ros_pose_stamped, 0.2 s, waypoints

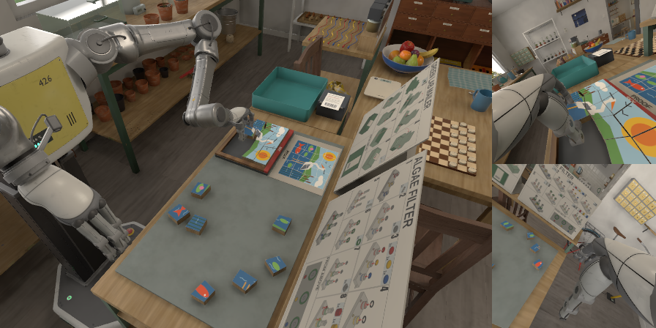R 486 -177 343, 0 0 -100, 100 0 0, 104, tips 9 -10 133, 25 112 135, 7 113 135, -11 113 131. L 459 506 76, 22 27 -94, 4 -96 -27, 22, tips 15 -24 122, 17 -76 124, 7 -48 68, -11 -47 60. Base. Camera 874 -339 835, -32 63 -70, 89 46 1
right_pose: {position: {x: 0.4864, y: -0.1767, z: 0.3425}, orientation: {x: -0.707, y: -0.707, z: 0.001, w: 0.000}}
right_gripper: {position: 0.1037}
right_thumb: {thumb_x: 0.0088, thumb_y: -0.0100, thumb_z: 0.1331}
right_index: {index_x: 0.0249, index_y: 0.1122, index_z: 0.1349}
right_middle: {middle_x: 0.0065, middle_y: 0.1127, middle_z: 0.1353}
right_ring: {ring_x: -0.0114, ring_y: 0.1131, ring_z: 0.1313}
left_pose: {position: {x: 0.4588, y: 0.5064, z: 0.0765}, orientation: {x: -0.984, y: -0.005, z: -0.112, w: 0.138}}
left_gripper: {position: 0.0223}
left_thumb: {thumb_x: 0.0152, thumb_y: -0.0236, thumb_z: 0.1222}
left_index: {index_x: 0.0175, index_y: -0.0757, index_z: 0.1236}
left_middle: {middle_x: 0.0069, middle_y: -0.0484, middle_z: 0.0679}
left_ring: {ring_x: -0.0107, ring_y: -0.0471, ring_z: 0.0600}
base: {forward: 0.0000, left: 0.0000, turn_left: 0.000}

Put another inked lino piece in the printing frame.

right_pose: {position: {x: 0.4862, y: -0.1768, z: 0.3425}, orientation: {x: -0.707, y: -0.707, z: 0.001, w: 0.000}}
left_pose: {position: {x: 0.4577, y: 0.5094, z: 0.0752}, orientation: {x: -0.986, y: -0.020, z: -0.111, w: 0.120}}
left_gripper: {position: 0.0073}
left_thumb: {thumb_x: 0.0163, thumb_y: -0.0356, thumb_z: 0.1191}
left_index: {index_x: 0.0193, index_y: -0.0645, index_z: 0.1197}
left_middle: {middle_x: 0.0069, middle_y: -0.0483, middle_z: 0.0678}
left_ring: {ring_x: -0.0107, ring_y: -0.0472, ring_z: 0.0600}
base: {forward: 0.0001, left: -0.0001, turn_left: 0.000}
